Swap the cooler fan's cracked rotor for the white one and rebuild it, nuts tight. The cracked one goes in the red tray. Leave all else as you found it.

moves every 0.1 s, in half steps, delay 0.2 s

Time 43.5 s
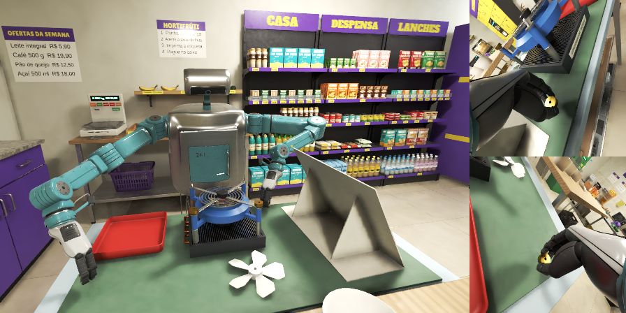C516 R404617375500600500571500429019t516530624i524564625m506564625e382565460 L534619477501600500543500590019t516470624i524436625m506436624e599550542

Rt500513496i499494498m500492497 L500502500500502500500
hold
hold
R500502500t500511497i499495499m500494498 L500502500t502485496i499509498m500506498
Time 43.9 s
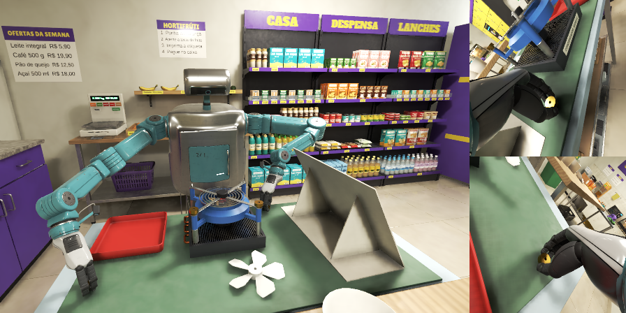C516 R404621374500600500568500426020t515530624i524564625m506564625e382567461 L534621477501600500547500588019t515470624i524436625m506436624e599550542

Rt500504499i500498500m500498499 Lt500495499i499503499m500502499
Rt500499500i500501500m500501500 Lt500501500i500499500m500499500
R500494500500502500500t500499500i500501500m500501500 L500494500t500501500m500499500
R500466500500504500500t500499500i500502500m500502500 L500470500500502500500t500501500i500498500m500498500
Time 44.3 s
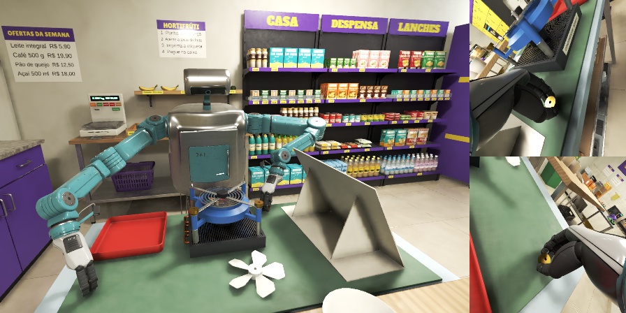C516 R405621374500600500568499427021t515529625i524565625m506565625e382567461 L534621477501600500547500588021t514472624i524435626m506436625e599550541

R500434500500506500500t500498500i500503500m500502500 L500440500500506500500t500502500i500498500m500498500e502472511
R500406500500514500500t500494500i500506500m500506500 L500418500500512500500t500505500i500494500m500494500
R500394502500520500500t500489500i500511500m500510500 L500406500500518500500t501511500i500489500m500489500
R500390502500522500500t500490500m500510500e473454502 L500402498500522500500
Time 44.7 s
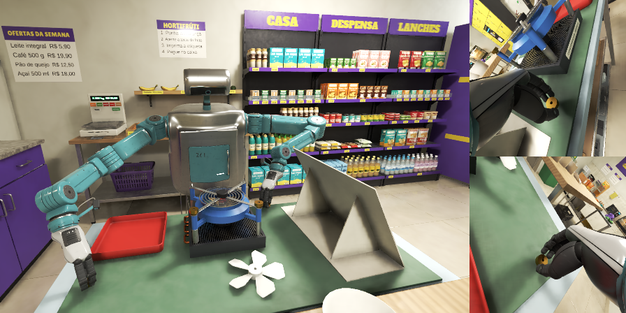C516 R405612374500600500565500424026t515526625i524568625m506567626e377563462 L534613477501600500549500587026t514474624i524433626m506433625e600545544

R505390503500522500500e482450498 L498402498500524500500m500494500
R522396511500524500500 L496404489502524500500t500503500
R543410519500526500500 L493408476502526500500
R565436530500526500500 L488424452502528500500
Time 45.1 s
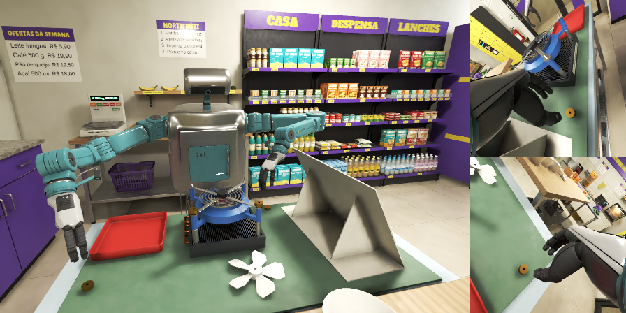C516 R405588375500600499551499414047t515516625i524578625m506578626e373554462 L534592476501600499563500578046t515484624i524422626m506422625e600539546

R585462541500526498500 L482444433500528500500
R597484545502524498500 L479468416500526500500e470470412
R600496548502522498500 L477486407500524500500e462476408
R602500548500522500500 L476496403500522500500
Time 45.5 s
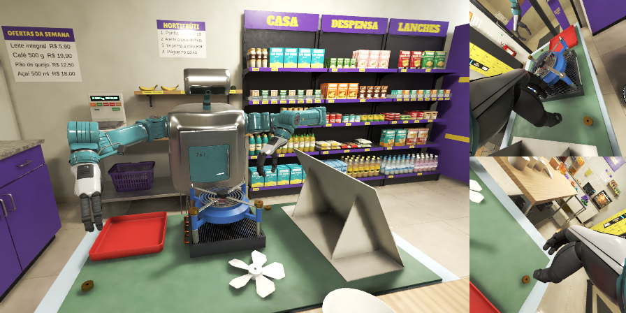C516 R420576383500600499534499406048t515515625i524578625m506578626e374552462 L531577465500600500577500563047t515485624i524422626m506422625e596533531

R602502548500522500500 L476502403500522500500
R602500548500522498500e554494477 L476502403498520500500
R600500548500522498500 L476502403498520500500
R598498548500522500500 L477500405498520500500
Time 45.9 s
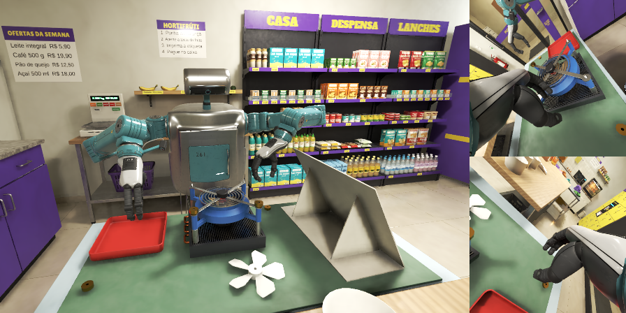C516 R442576393500600499518499402048t515515625i524578625m506578626e383552458 L526576444500600501587499549047t515485624i524422626m506422625e585532510

R596498547502520500500 L478502409498520500500e419506421
R585500543502518500500 L482502422498516500500
R567502533500516500500 L486502440498512500500
R543512519500510500500 L493512466498508500500
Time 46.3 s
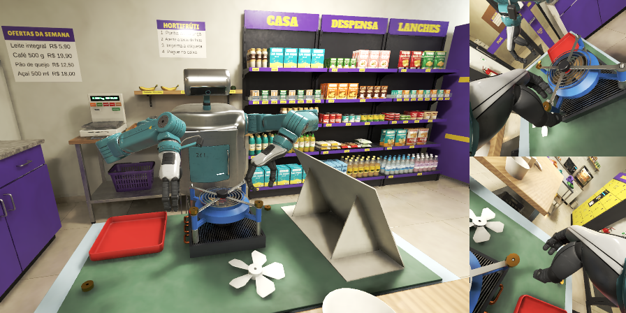C516 R463576403500600500502500400048t515515625i524578625m506578626e399551454 L521576425500600501594500535047t515485624i524422626m506422625e568534494

R520520510500504500500 L497520485498504500500
R507516504 L501516494
R502506500 L500506498
hold
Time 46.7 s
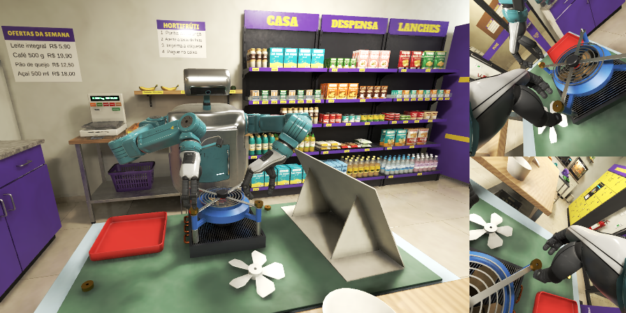C516 R471579407500600500496500400048t515515625i524578625m506578626e405552454 L519579418500600500596500530048t515485624i524422626m506422625e562537489

hold
hold
hold
hold
R500514500500502500500t500507500i500495500m501494500 L500512498t500494500i500506500m500504500
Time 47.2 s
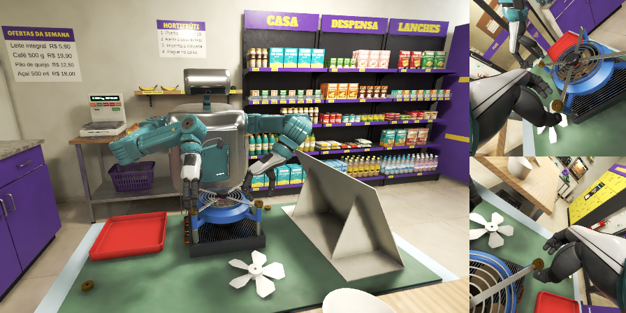C516 R471579407500600500496500400048t515515625i524578625m506578626e405552454 L519579418500600500595500530048t515485624i524422626m506422625e563537490

R498526500 L500524498
R498532500t500507500i500495500m500494500 L500530498500502500500i500506500m500504500
R498528500t500505500i500495500m500494500 L500526498t500496500i500506500m500504500
R500516500t500505500i500495500m500494500 L500516500t500496500i500506500m500504500
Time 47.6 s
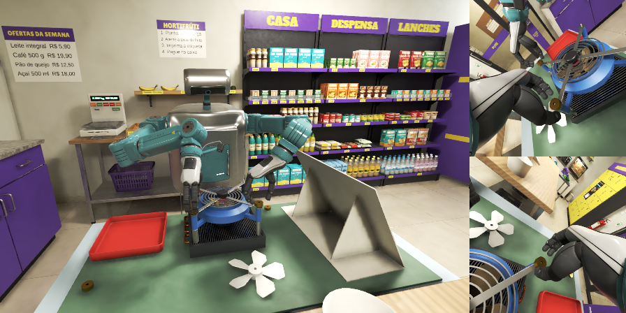C516 R470583407500600500495500400036t515522625i524573625m507573626e404555454 L520583418500600500596500530037t515480624i524428626m506426625e563539489

Rt500504500i500495500m500494500 L500506500i500506500m500504500
Rt500505500i500495500m500494500 Lt500496500i500506500m500504500
Rt500500499i500495500m500494500 Lt500496500i499501499m500504500
Ri500495500m500499499 Lt500496500i499500499m500504500
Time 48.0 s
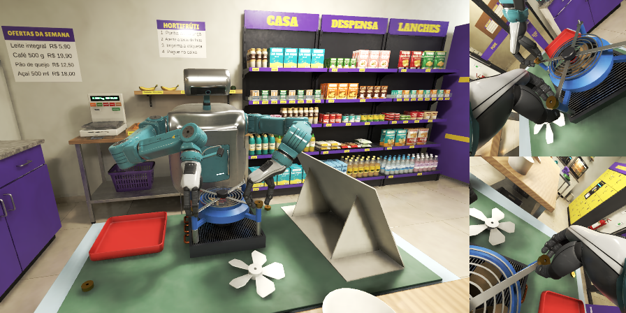C516 R470585407500600500495500400025t515526625i524567625m507565626e404556454 L519585417500600500596500529028t515475624i525434626m506431625e562540489

R500500500500494498500i500495500 L502500500500492498500t500496500m500504500
R500500500502458498500i500495500e465498503 L502500500500456498500t500496500m500504500e536478524
R500500500502420500500i500494500 L500498500500420500500t500496500m500499500e553454540
R500500502500408500500t500510498i499495498m500495498 L500498502498410502500t501491498i499505499m500503499
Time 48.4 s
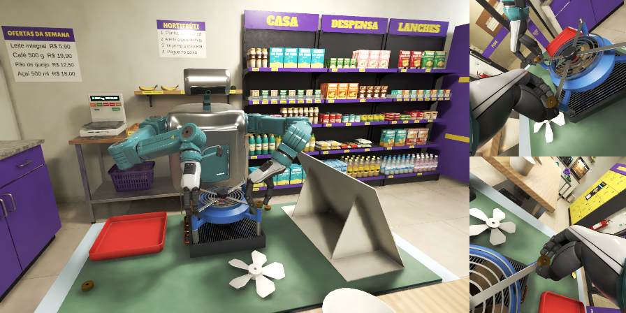C516 R471586407500600501507501400023t515525624i524561626m507565625e401556454 L520585417501600500591499542023t515471624i524432625m506435625e565538491

R498500500498414500500t501522494i498491496m499490496 L500500500498416502500t502481493i499511497m500509496e518430530
R498500498498420498500t502531489i497486494m499486494 L498500500500420502500t504471488i498517495m500515494
R498500498500422498500 L496498499500422502500m500511495
R497498495500422498500m500487495 L496498499500422502500t506472489i497517495m499511496e473452500
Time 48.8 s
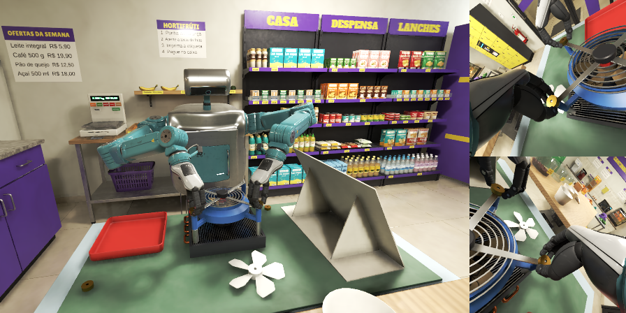C516 R471586408500600500565500424018t516527624i524559625m506562624e392557456 L520586418501600500549499587017t513468624i524434625m506438624e570524498

R497498495498432498500 L496498499498434500500t507472488i497516495e477482491
R499498496498462498500 L497498497498462500500
Rt500529489
Lt508471488
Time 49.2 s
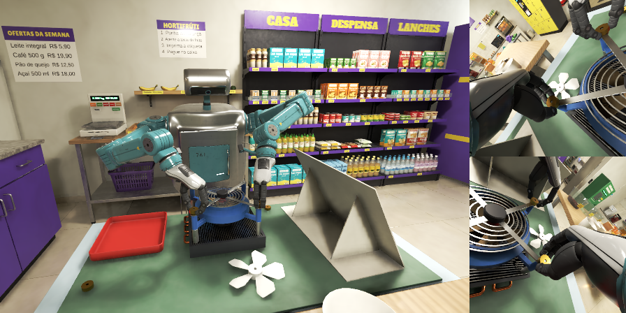C516 R471585408501600500592499460018t517528624i525559625m507562625e392558456 L520586418501600500506500600017t512469624i524435625m505439624e566519497

hold
R499500494
hold
hold
